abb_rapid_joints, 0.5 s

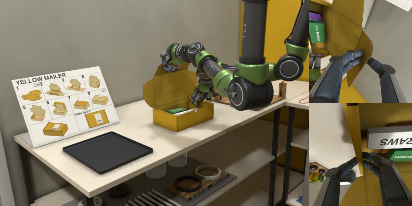R joints -23 6 87 -48 -87 -55, 580 -125 864, 50 0 -87, 1 100 0, 3, tips 0 -11 145, 12 10 146, -12 10 146. L joints -22 -6 115 -55 -25 -109, 608 57 1072, 79 -25 -56, 61 24 76, 0, tips 0 11 146, 12 -2 144, -12 -6 145. Torso joints 703. Base. Camera -402 1020 1306, 72 -63 -28, -67 -74 -5
T_ROB_R: MoveAbsJ [-23.2,6.4,86.8,-47.8,-86.9,-55.1], vmax, fine, tool0;
T_ROB_R: g_MoveTo 3.5;
T_ROB_R: Set_thumb [0.0,-10.9,144.5];
T_ROB_R: Set_index [11.5,9.8,146.3];
T_ROB_R: Set_middle [-11.5,9.5,146.5];
T_ROB_L: MoveAbsJ [-22.3,-6.4,115.2,-54.9,-25.3,-109.1], vmax, fine, tool0;
T_ROB_L: g_MoveTo 0.0;
T_ROB_L: Set_thumb [0.0,11.1,145.5];
T_ROB_L: Set_index [11.5,-2.4,144.3];
T_ROB_L: Set_middle [-11.5,-6.4,144.8];
Set_torso [702.7];
Set_base [0.0,0.0,0.0];

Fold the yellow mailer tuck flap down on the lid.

T_ROB_R: MoveAbsJ [-23.2,6.4,87.0,-47.9,-87.1,-55.2], vmax, fine, tool0;
T_ROB_R: g_MoveTo 0.0;
T_ROB_R: Set_thumb [0.0,12.6,132.2];
T_ROB_R: Set_index [11.5,-8.2,137.7];
T_ROB_R: Set_middle [-11.5,-9.3,137.7];
T_ROB_L: MoveAbsJ [-29.1,-8.7,98.4,-130.5,-40.4,-42.2], vmax, fine, tool0;
T_ROB_L: Set_thumb [0.0,-15.0,130.5];
T_ROB_L: Set_index [11.5,5.8,140.3];
T_ROB_L: Set_middle [-11.5,9.3,138.0];
Set_base [-0.1,0.0,0.0];
